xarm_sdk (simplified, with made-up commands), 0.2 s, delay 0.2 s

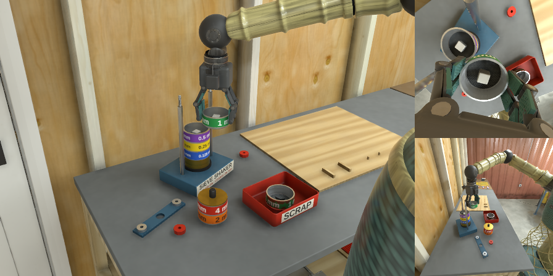R 813 -55 236, -1 -1 -100, -67 -74 1, 77. Camera -89 432 718, 78 -40 -48, -46 -89 0
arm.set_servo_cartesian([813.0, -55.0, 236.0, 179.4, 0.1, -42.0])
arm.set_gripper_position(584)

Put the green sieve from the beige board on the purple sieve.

arm.set_servo_cartesian([872.3, -27.1, 232.4, 179.8, -0.1, -42.1])
arm.set_gripper_position(526)
